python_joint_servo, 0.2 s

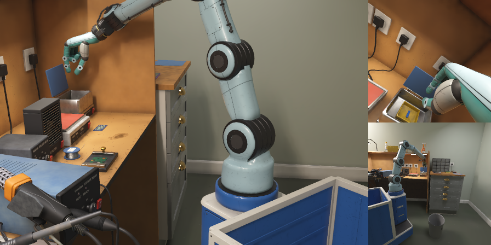R joints -11 19 -3 97 -128 -35 111, 942 255 979, 14 19 -97, 68 69 23, 3, tips 18 40 148, 19 70 150, 8 52 88, -12 48 78, -25 47 71. Camera -652 951 1282, 76 -59 -29, -61 -79 0
arm.servo_j([-0.193, 0.324, -0.059, 1.689, -2.233, -0.615, 1.937])
arm.gripper.move(0.003)
arm.move_thumb(0.018, 0.040, 0.148)
arm.move_index(0.019, 0.070, 0.150)
arm.move_middle(0.008, 0.052, 0.088)
arm.move_ring(-0.012, 0.048, 0.078)
arm.move_little(-0.025, 0.047, 0.071)

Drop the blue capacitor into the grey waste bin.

arm.servo_j([-0.209, 0.378, -0.060, 1.653, -2.401, -0.653, 2.093])
arm.gripper.move(0.000)
arm.move_thumb(0.018, 0.042, 0.147)
arm.move_index(0.019, 0.067, 0.149)
arm.move_middle(0.008, 0.052, 0.086)
arm.move_ring(-0.012, 0.048, 0.077)
arm.move_little(-0.025, 0.047, 0.070)
